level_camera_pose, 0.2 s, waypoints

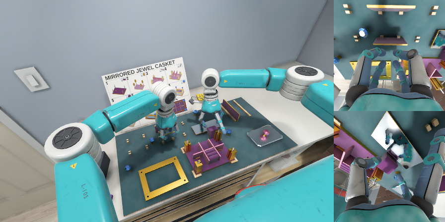R 159 536 468, 8 97 -25, 95 0 32, 50, tips 0 -32 123, 96 0 109, 0 32 123, -97 0 108. L -41 515 408, -1 100 1, 43 0 90, 26, tips 0 20 123, 19 0 123, 0 -19 123, -19 0 123. Base. Camera 611, -6 68 73, 100 9 0
R540634367508597475595500532050t500500500i500500500m500500500r500500500 L490629352499600501543500590026t500500500i500500500m500500500r500500500 B500500500

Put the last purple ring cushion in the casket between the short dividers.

Li501500500m500499500
